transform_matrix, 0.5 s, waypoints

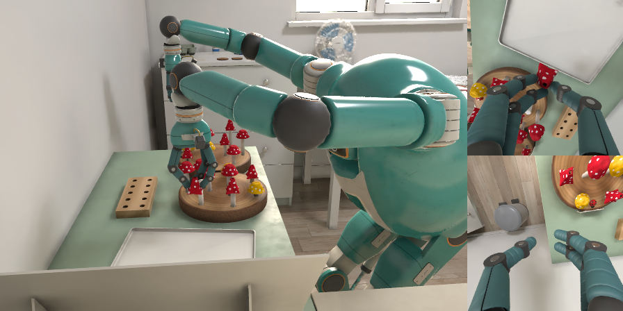R 507 -526 203, -1 0 -100, 29 96 0, 28, tips 0 -23 146, 12 22 146, -12 22 146. L 549 46 135, 0 1 -100, 100 6 0, 9, tips 0 16 145, 12 -19 147, -12 -2 145. Base. Camera 677 874 528, -24 -90 -37, -96 27 -1
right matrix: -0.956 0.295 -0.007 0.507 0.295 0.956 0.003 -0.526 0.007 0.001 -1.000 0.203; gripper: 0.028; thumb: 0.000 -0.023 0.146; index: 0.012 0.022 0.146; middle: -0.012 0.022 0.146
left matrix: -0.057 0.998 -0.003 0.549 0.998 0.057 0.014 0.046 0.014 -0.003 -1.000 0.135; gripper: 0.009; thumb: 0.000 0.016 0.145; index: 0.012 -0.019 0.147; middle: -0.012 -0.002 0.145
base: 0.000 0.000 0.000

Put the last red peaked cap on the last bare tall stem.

right matrix: -0.956 0.295 -0.007 0.506 0.295 0.956 0.004 -0.526 0.007 0.002 -1.000 0.203; thumb: 0.000 -0.024 0.146; middle: -0.012 0.023 0.147
left matrix: -0.102 0.995 -0.003 0.527 0.995 0.102 0.010 -0.054 0.010 -0.002 -1.000 0.147; gripper: 0.000; thumb: 0.000 0.012 0.144; index: 0.012 -0.015 0.145
